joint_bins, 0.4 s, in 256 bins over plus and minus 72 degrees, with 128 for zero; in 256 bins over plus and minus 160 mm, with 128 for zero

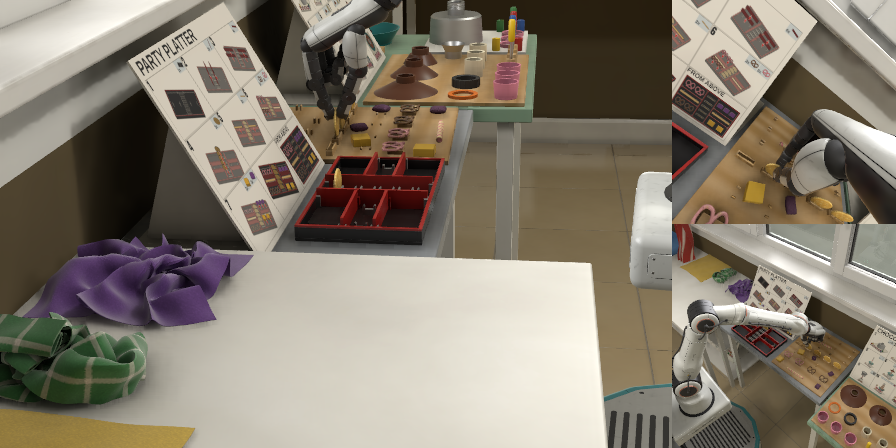R joints 19 18 102 24 35 -60, 685 -134 798, 0 0 -100, 99 13 0, 0, tips 21 56 176, 23 76 179, 9 61 96, -14 57 85, -30 57 77. Torso joints 316. Base. Camera 169 1582 1266, 27 -89 -35, -96 -28 -4

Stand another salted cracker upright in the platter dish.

119 113 137 115 127 150 0 128 128 128 128 128 128 128 128 125 128 129 125 128 129 126 128 128 128 128
